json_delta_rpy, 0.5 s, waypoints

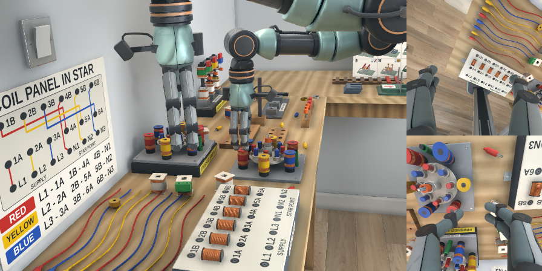R 416 -246 907, 0 0 -100, 42 91 0, 38, tips 0 -28 145, 12 26 146, -12 27 147. L 595 130 1083, 0 0 -100, 0 -100 0, 126, tips 0 75 145, 12 -74 147, -12 -74 147. Base. Camera 640 789 1288, -11 -94 -32, -99 14 -5

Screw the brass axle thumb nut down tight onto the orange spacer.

{"right": {"position": {"x": 5.2, "y": -1.8, "z": -2.7}, "rotation": {"roll": 0.1, "pitch": 0.2, "yaw": 0.0}, "thumb": {"thumb_x": 0.0, "thumb_y": -0.1, "thumb_z": 0.0}, "index": {"index_x": 0.0, "index_y": 0.6, "index_z": 0.0}, "middle": {"middle_x": 0.0, "middle_y": 0.1, "middle_z": -0.1}}, "left": {"position": {"x": 5.9, "y": -2.1, "z": -2.8}, "rotation": {"roll": 0.1, "pitch": 0.2, "yaw": 0.0}}, "base": {"forward": 102.2, "left": -40.9, "turn_left": 7.6}}
